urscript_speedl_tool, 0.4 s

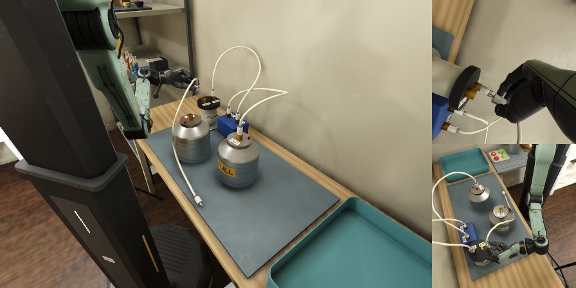R -121 447 1100, 91 25 -33, 36 -8 93, 16, tips 20 38 148, 31 73 150, 8 73 150, -13 52 67. Base. Camera 712, -1 61 79, 100 2 0

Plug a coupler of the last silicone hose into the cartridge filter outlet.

speedl(in_tool([0.039, 0.019, 0.090, 0.00, -0.36, -0.14]), a=5)
rq_move(253)
set_thumb([-0.001, 0.003, 0.000])
set_index([0.000, 0.000, 0.000])
set_middle([0.000, 0.000, 0.000])
set_ring([0.000, 0.000, 0.000])
set_base([0.000, 0.000, 0.000])
